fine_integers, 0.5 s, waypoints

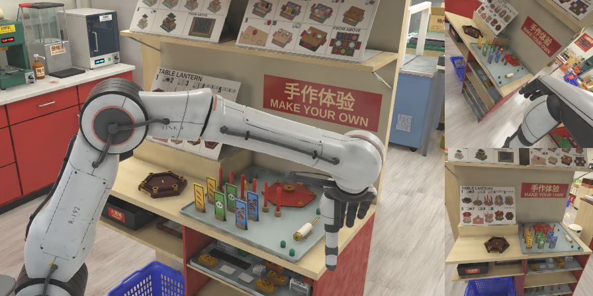R 379 -493 233, 0 0 -100, 100 0 0, 136, tips 21 -15 175, 30 148 177, 6 149 178, -18 150 173, -40 147 146. Base. Camera -533 -458 831, 89 21 -39, 23 -97 0
37886,-49307,23273,-22216,-22196,-5,13630,2120,-1548,17527,2995,14843,17699,560,14914,17795,-1782,14968,17270,-3990,14700,14588,0,0,0

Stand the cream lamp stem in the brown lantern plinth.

37886,-49307,23273,-22216,-22196,-5,10688,2120,-1548,17527,2259,14841,17644,711,7505,14037,-1629,7693,14758,-3440,9310,14761,0,0,0
